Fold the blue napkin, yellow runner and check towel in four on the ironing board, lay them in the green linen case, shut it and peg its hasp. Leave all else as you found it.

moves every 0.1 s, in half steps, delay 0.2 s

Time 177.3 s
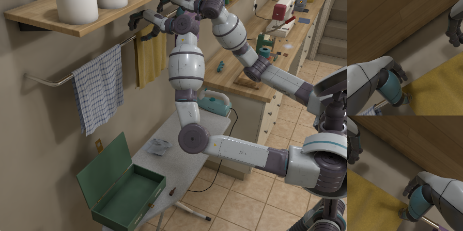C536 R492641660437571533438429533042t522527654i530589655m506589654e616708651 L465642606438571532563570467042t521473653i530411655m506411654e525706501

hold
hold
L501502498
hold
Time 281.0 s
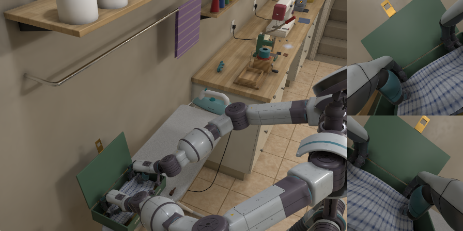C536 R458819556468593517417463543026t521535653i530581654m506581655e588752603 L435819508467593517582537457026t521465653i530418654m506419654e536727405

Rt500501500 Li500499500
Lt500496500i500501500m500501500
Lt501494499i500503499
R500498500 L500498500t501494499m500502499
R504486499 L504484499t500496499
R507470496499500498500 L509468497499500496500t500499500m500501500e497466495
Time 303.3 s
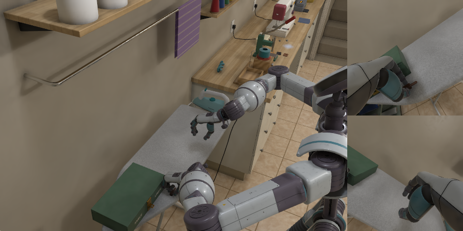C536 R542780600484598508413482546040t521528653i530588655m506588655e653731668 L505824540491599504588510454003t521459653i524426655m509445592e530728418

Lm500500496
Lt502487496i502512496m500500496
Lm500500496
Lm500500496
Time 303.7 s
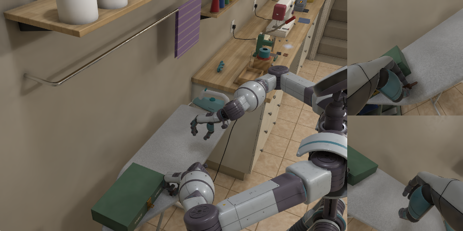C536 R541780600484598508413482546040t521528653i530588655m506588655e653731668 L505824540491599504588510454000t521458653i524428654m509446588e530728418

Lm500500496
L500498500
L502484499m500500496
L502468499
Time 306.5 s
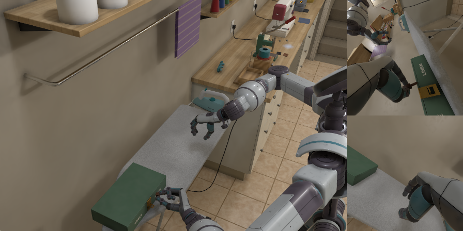C536 R542780600484598508413482546040t521528653i530588655m506588655e653731668 L491803512408511538464518408001t521457652i524428655m509444579e551724384

L479518500497508511500
L486516506
hold
hold
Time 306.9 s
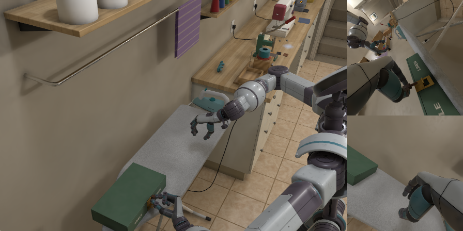C536 R541780600484598508413482546040t521528653i530588655m506588655e653731668 L486806511412500547453508412001t521457652i524428655m509444579e550725385

hold
L500500500
hold
L498504501
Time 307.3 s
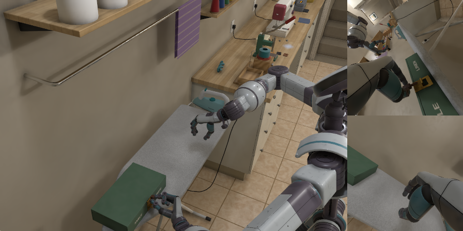C536 R542780600484598508413482546040t521528653i530588655m506588655e653731668 L485806511412500547453509412001t521457652i524428655m509444579e550726386

L496508501
L496510499
L498510499
L498512499
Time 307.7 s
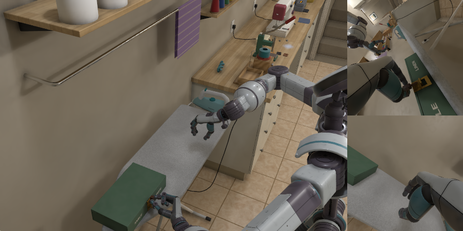C536 R541780600484598508413482546040t521528653i530588655m506588655e653731668 L485807511412500547454508412001t521457652i524428655m509444579e549726386

L500512500
L500512500
L500510500t503488497
L500510500
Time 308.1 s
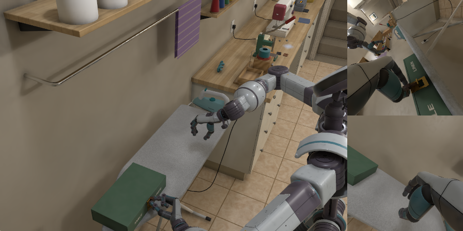C536 R541780600484598508413482546040t521528653i530588655m506588655e653731668 L485810511412500547453509412001t521457652i524428655m509444579e549727387

L500510500
L500512500
L500512500
L500512500
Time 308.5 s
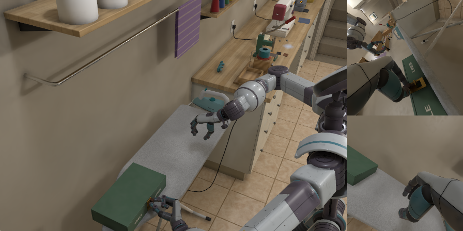C536 R542780600484598508413482546040t521528653i530588655m506588655e653731668 L485812511412500547454509412001t522457653i524428655m509444579e548728388

L500510500
L500510500
L500510500
L500512500
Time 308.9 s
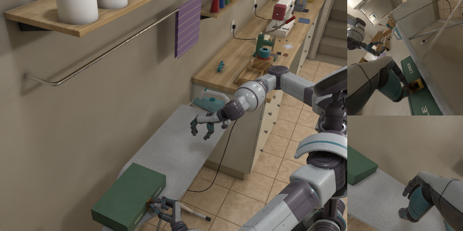C536 R541780600484598508413482546040t521528653i530588655m506588655e653731668 L485814511412500547453509412001t522457653i524428655m509444579e547730389

L500510500
L500506500
L500500500
hold
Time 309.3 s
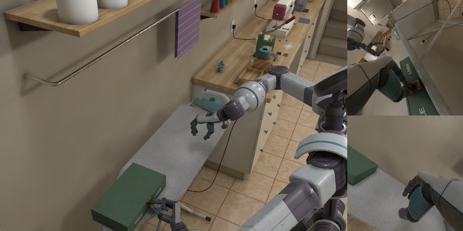C536 R542780600484598508413482546040t521528653i530588655m506588655e653731668 L485816511412500547454509412001t521457653i524427655m509444579e547731390

hold
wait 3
Lt502491497i501509497
Lt500497499i500503499
Lt500501500i500499500
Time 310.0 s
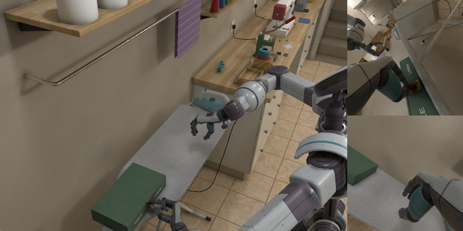C536 R542780600484598508413482546040t521528653i530588655m506588655e653731668 L485816511412500547454509412002t522458653i524427655m509444579e547731390

hold
Lt500501500i500499500
hold
Lt501503500i500497500
Lt501508500i499492500m500500502
Lt501508500i499491500m500502508
Lt500506500m500501505
Lm500501509
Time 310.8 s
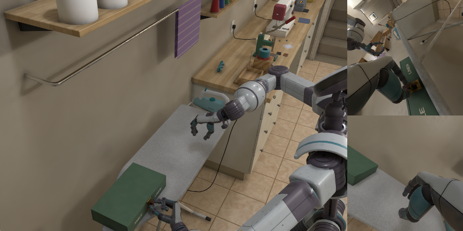C536 R541780600484598508413482546040t521528653i530588655m506588655e653731668 L485816511412500547454509412009t522462653i524422655m509444579e547731390

Lm500502505
L502500499m500501505
L512498493m500500503
L525494487
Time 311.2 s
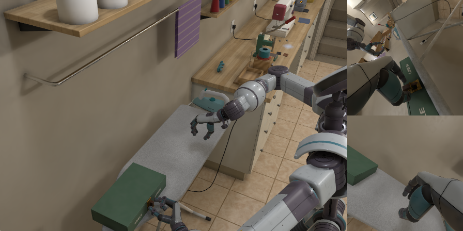C536 R541780600484598508413482546040t521528653i530588655m506588655e653731668 L485816511412500547454509412017t522468653i523416655m509446589e547731390

L535490481m499499502
L539484480501498496500
L539472487505494489500
L535458494510488480500
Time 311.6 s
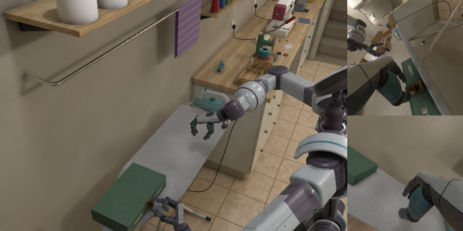C536 R541780600484598508413482546040t521528653i530588655m506588655e653731668 L489815509411500546454508412017t522468653i523416655m509446592e549730387

L532450497511486476500
L532448499512484474500
L532446499514484475500
L532446499514484475500
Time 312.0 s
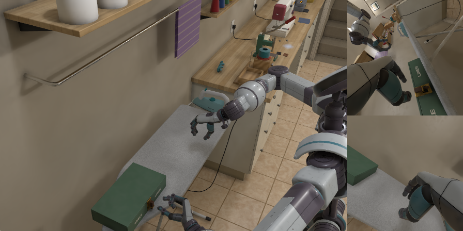C536 R541780600484598508413482546040t521528653i530588655m506588655e653731668 L496807507409509540462519409017t522468653i523415655m508446593e555726380

L530448498514484475500
L529448500512484474500
L525458499511486478500
L519468499508490486500
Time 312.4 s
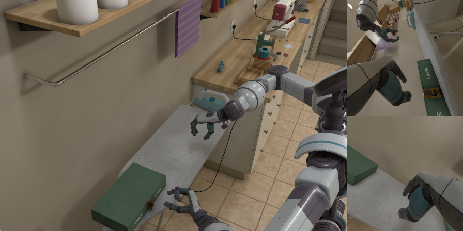C536 R542780600484598508413482546040t521528653i530588655m506588655e653731668 L503797506408523531478533408017t522468653i523415655m508446593e561722374

L509484498504496493500
hold
hold
hold
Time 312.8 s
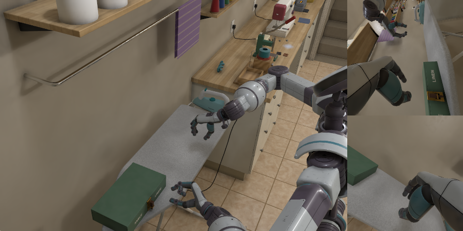C536 R542780600484598508413482546040t521528653i530588655m506588655e653731668 L507791506409533525489540409017t522468653i523415655m508446593e565720370

hold
hold
hold
hold
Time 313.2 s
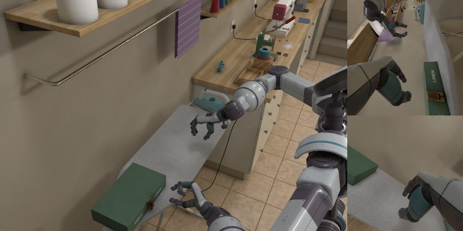C536 R541780600484598508413482546040t521528653i530588655m506588655e653731668 L507791506409533526489540409017t522468653i523415655m508446593e565720370

hold
hold
hold
hold
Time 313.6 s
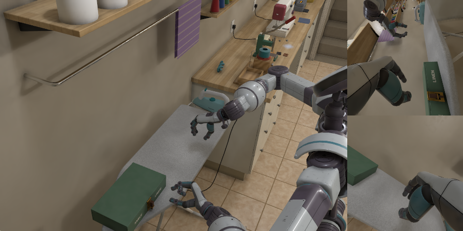C536 R541780600484598508413482546040t521528653i530588655m506588655e653731668 L507791506409533526489540409017t522468653i523415655m508446593e565720370

hold
hold
hold
hold
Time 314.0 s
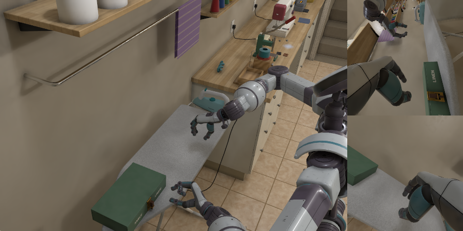C536 R541780600484598508413482546040t521528653i530588655m506588655e653731668 L507791506409533526489540409017t522468653i523415655m508446593e565720370

done
